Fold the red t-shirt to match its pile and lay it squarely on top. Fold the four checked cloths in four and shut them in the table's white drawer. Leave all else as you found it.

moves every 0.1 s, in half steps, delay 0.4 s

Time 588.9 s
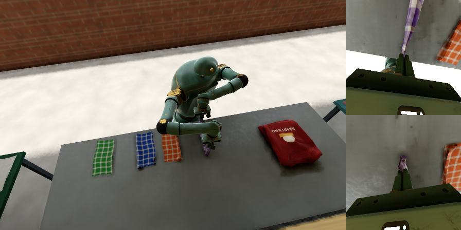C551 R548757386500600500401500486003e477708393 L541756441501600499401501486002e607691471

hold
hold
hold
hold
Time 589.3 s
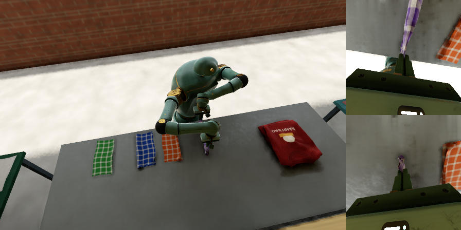C551 R548757386500600500401500486003e477708393 L541756441501600500401501486002e606692471

hold
hold
hold
R508504503500502504500 L506504503500500504500
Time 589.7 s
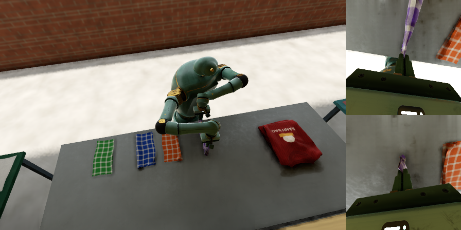C551 R548757386500600500401500486003e477708393 L541756441501600500401501486002e606692471

R516512504499502510500 L514512504499500510500
R526520505496500516500 L526520505498500516500
R534522506496500520500 L531524508498500520500
R536524506496500520500 L535526508498502520500
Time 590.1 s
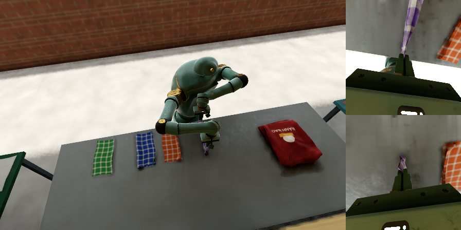C551 R549757386498600500401498487003e478708393 L541757441499600499401499486002e607692471

R536524506496500520500 L535526508498502520500
R536524506496500518500 L535524508500500520500
R538522506496500518500 L537522508498500518500e568554522
R538522506496500516500 L539522509498500516500
